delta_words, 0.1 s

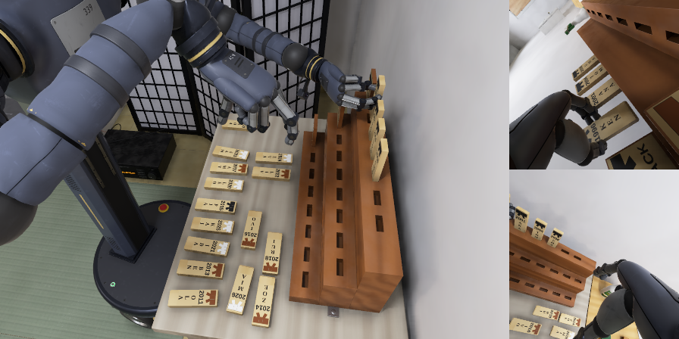R -17 380 421, 0 100 0, 93 0 -36, 96, tips 15 -12 123, 24 105 124, 6 106 125, -10 40 67, -21 39 59. L 256 519 672, 98 1 -17, 17 -2 98, 30, tips 15 -24 124, 24 -69 125, 6 -69 125, -10 -43 55, -22 -41 50. Base. Camera 1585, -4 76 65, 100 5 0

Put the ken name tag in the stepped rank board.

R right 0 tipaway 0t500500500i500500500m499500500r500500499l500500500 L left 2 down 1 away 1 tipnear 1 ccw 1 close 15t503469489i498516495m499516494r500501500l501500500 B500500500
